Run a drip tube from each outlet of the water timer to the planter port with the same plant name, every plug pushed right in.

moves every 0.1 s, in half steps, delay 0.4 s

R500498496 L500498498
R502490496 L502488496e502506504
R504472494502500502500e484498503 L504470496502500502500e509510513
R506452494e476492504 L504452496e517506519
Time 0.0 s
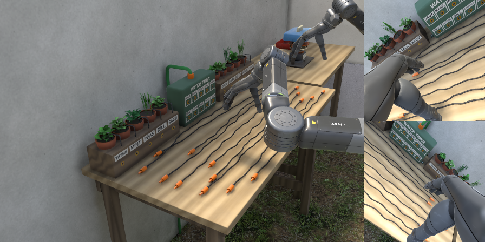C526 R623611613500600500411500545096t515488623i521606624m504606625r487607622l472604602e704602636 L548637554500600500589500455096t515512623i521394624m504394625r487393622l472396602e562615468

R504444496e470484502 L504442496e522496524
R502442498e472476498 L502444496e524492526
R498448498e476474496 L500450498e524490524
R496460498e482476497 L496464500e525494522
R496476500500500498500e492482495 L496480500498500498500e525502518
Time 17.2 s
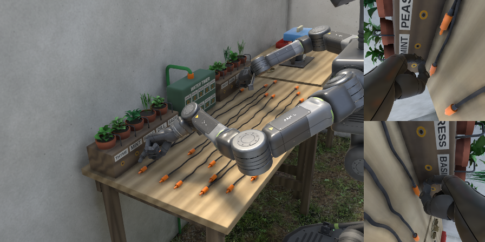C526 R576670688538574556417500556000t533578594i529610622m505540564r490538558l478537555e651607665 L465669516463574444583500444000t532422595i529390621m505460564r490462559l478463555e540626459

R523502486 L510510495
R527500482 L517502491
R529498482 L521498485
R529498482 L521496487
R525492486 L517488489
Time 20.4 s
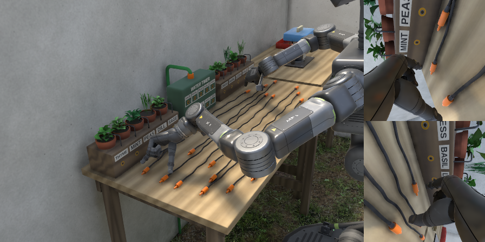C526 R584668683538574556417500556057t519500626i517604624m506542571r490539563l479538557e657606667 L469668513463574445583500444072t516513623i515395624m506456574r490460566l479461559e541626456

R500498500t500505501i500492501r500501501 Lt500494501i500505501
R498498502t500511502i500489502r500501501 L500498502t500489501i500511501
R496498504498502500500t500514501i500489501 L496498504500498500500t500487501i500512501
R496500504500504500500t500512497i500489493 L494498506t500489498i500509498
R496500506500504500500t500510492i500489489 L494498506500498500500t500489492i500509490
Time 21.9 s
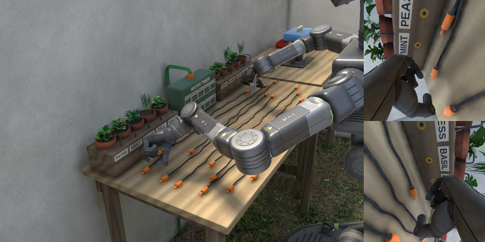C526 R580669686541574552422500562016t517525607i517569608m506544574r490540566l478539559e652607665 L465669516465574443585500448016t517475606i517431608m506456574r490460566l479461559e539627461

R491500507500506500500t501503500i500498501m500500501r500500501l500500501 L492500505500496502500t501493499i501505499m500500499r500500499l500500499
R493500508t501512495i502489495m500500497r500500497l500500498 L491500507t500499500i499499500m500500499r500500501l500500501
R491500507500504502500t500499500i500502501m500500501r500499500l500500501 L491500507500496500500t500501501i499498501m500500501r500500501l500500501
R491498507500504502500t500496501i499506502m500500501r500500501l500500501 L492498505m500500501r500500501
R494498506502506500500 L494498506500498500500
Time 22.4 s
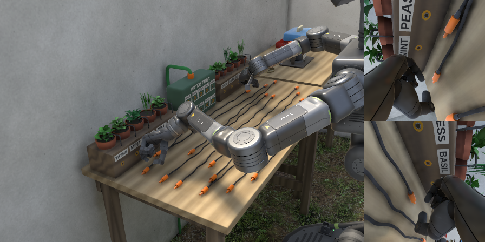C526 R577669688545574550425501566011t517527607i518564607m506544574r490540566l479539559e648607664 L462669518467574442587499450012t517473606i518435607m506456574r490460566l479461559e538628465

R496498506t500498501 L494498504500498502500
R496500504500504500500 L494498504
R498500504 L496500504500498500500
R498500504500502500500 L496498504500498500500
R498498504500502500500 L498498504
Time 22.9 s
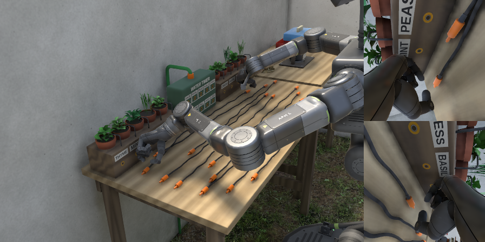C526 R575670690546575548428500569010t518529606i518565607m506544574r490540566l479539560e645608663 L460670519469574441588499452011t517472607i517435608m506456574r490460566l479461560e537628468

hold
R502498498
hold
hold
R500516502 L502514500
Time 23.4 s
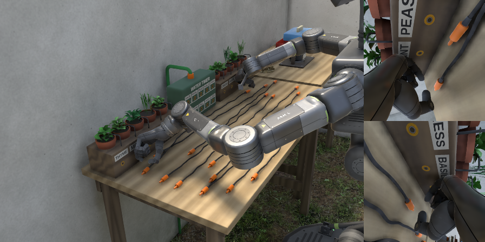C526 R574670691548574547430500571011t518528606i518565608m506544574r490540566l479539560e643609662 L458670520469574440589500454011t517472607i517435608m506456574r490460566l479461560e536629471

R498532504 L500532500500498500500
R498542502e486516493 L500540502
R498534502 L500534502
R502526502 L502524500
R502518500 L502518498
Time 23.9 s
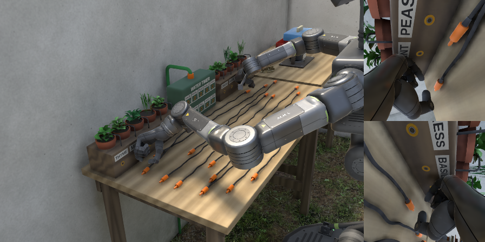C526 R574672691548574547430500571011t518528606i518565608m506544574r490540566l479539560e643610662 L458672520469574440589500454011t517472607i517435608m506456574r490460566l479461560e536630471

hold
hold
Rt500503500i500497500 L502502500t500497500i500503500
Rt500505500i500495500 Lt501495500i501505500
hold
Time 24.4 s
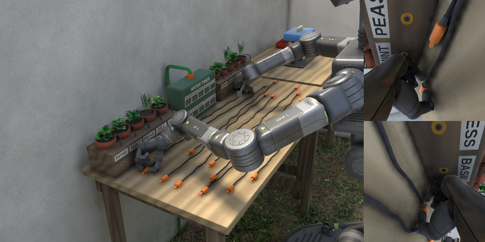C526 R573679691548574547430500571011t517528606i518565607m506544574r490540566l479539560e641613661 L458679520470574440589500455011t517472606i517435608m506456574r490460566l479461560e537632472

Ri501495500 Li501505500
R504502498i500495500 Li500505500
Rt500501500 L504502498t500498500i500505500
Rt500502500i500500501 Lt501500500i500501500
Rt501501499i501497499r500500499 Lt501499498i501503498m500500499r500500499l500500499
